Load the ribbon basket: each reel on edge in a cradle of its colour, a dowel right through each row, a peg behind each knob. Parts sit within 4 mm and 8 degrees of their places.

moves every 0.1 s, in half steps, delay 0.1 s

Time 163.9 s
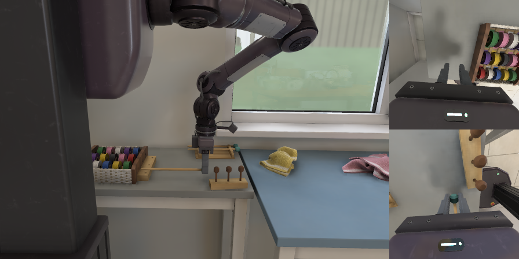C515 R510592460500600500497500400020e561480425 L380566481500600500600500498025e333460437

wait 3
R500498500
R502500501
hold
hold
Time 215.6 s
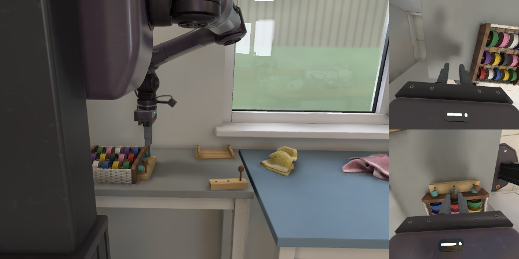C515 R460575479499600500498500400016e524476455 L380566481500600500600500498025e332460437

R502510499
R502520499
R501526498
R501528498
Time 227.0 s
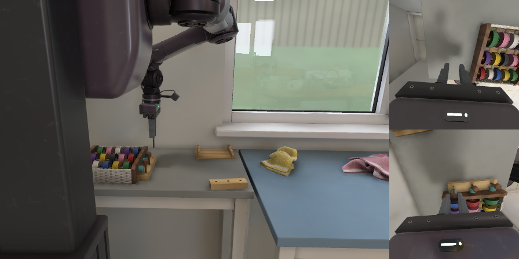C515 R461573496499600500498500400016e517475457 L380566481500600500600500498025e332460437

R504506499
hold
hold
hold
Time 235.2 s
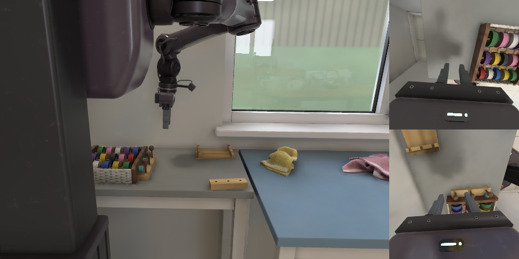C515 R475562496495600502498501400050e533469451 L380566481500600500600500498025e333459437

hold
hold
hold
hold
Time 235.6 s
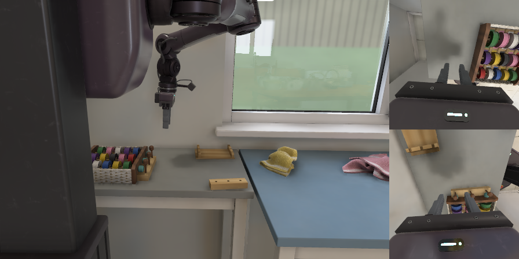C515 R475562496495600501498501400050e533469451 L380566481500600500600500498025e333459437

hold
hold
hold
hold
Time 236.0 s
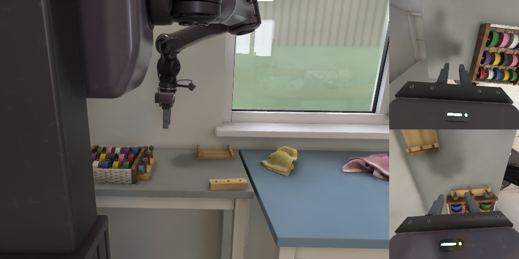C515 R475562496495600501498501400050e533469451 L380566481500600500600500498025e333459437

hold
hold
hold
hold
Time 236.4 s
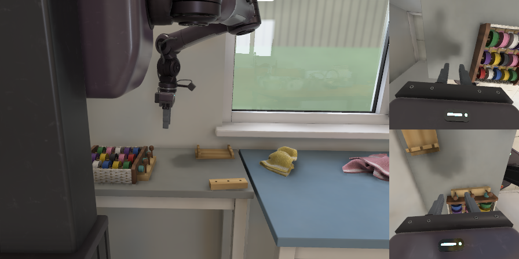C515 R475562496495600501498501400050e533469451 L380566481500600500600500498025e333459437

done
